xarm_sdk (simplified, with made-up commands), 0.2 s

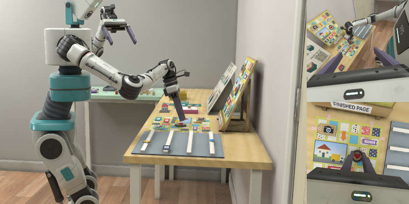R 563 -167 843, 29 -10 -95, -31 -95 0, 33. L 316 153 1198, 27 -71 -65, -94 -33 -2, 128. Base. Camera 110 -1852 1236, 18 97 -18, 98 -18 0
right.set_servo_cartesian([563.1, -167.3, 843.4, 180.0, -18.0, -18.3])
right.set_gripper_position(219)
left.set_servo_cartesian([315.7, 153.2, 1197.9, -177.9, -49.1, -72.1])
left.set_gripper_position(850)
base.move(0.0, 0.0, 0.0)

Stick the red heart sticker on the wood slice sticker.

right.set_servo_cartesian([563.4, -167.3, 843.4, 180.0, -18.0, -18.3])
right.set_gripper_position(59)
left.set_servo_cartesian([315.9, 153.1, 1197.9, -177.9, -49.1, -72.2])
base.move(-0.1, 0.0, 0.0)
